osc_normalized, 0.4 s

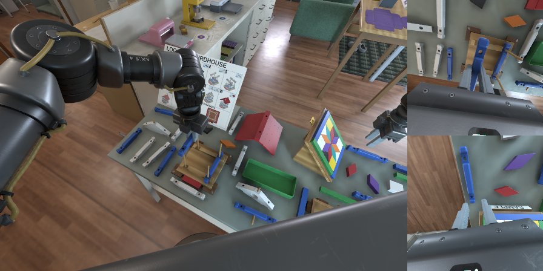R 375 -762 102, 0 1 -100, -82 58 1, 30. L 504 -53 159, 0 0 -100, -65 -76 0, 17. Base. Head -12 54. Camera 122 -16 692, 58 -12 -81, -21 -98 0

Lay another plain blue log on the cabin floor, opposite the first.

[-0.130, -0.192, -0.138, 0.008, -0.013, -0.110, 0.46, 0.000, 0.000, 0.000, 0.000, 0.000, 0.000, 0.83, 0.000, 0.000, 0.000, 0.000, 0.000]
